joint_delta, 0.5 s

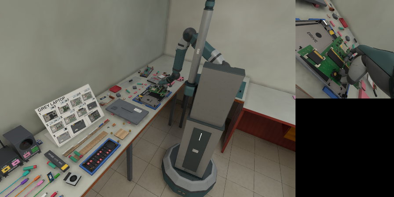R joints -75 53 124 -37 -15, 180 455 873, 17 2 -99, 6 100 3, 17, tips 16 24 108, 20 66 109, 6 45 62. Torso joints 771. Base. Camera -1135 66 1737, 75 30 -58, 41 -91 5

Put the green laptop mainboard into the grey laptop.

R500567458469507485t500512495i500484492m500500500 B500500500
